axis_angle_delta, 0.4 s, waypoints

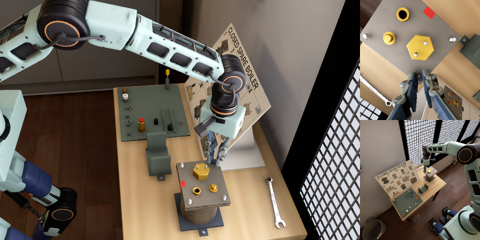R 638 -60 937, 0 0 -100, -87 50 0, 12. Base. Camera 458 -718 1735, 8 71 -70, 100 -7 5

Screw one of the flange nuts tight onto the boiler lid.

position: -0.1 0.0 0.2; rotation: -0.10 -0.01 -1.00 5.5; gripper: 0.0
base: 0.0 0.0 0.0
